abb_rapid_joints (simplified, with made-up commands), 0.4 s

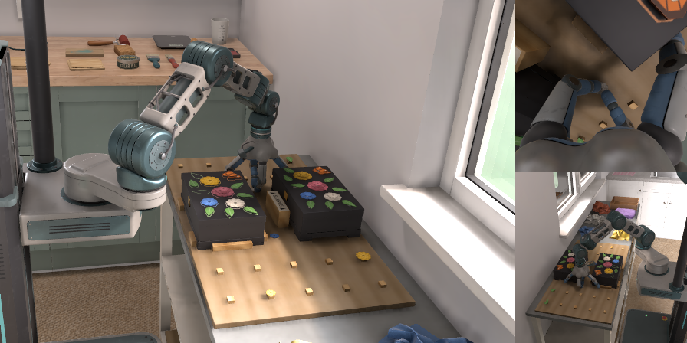R joints 50 -89 46 82 0 52 -50, 524 164 32, 0 0 -100, 2 100 0, 7, tips 0 -13 156, 114 0 145, 0 13 156, -113 0 147. Torso joints 535. Base. Camera 45 -1431 837, 26 87 -42, 96 -26 7
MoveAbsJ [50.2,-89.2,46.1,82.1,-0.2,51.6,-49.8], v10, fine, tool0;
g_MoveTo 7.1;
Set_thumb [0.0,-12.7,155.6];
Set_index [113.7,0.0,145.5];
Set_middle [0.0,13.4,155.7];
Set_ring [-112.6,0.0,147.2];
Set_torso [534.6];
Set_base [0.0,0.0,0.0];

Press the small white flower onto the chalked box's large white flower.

MoveAbsJ [49.1,-88.0,40.1,81.9,-0.3,57.9,-49.8], v150, fine, tool0;
g_MoveTo 0.3;
Set_thumb [0.0,-9.4,154.3];
Set_index [105.7,0.0,151.4];
Set_middle [0.0,6.5,152.5];
Set_ring [-101.9,0.0,153.6];
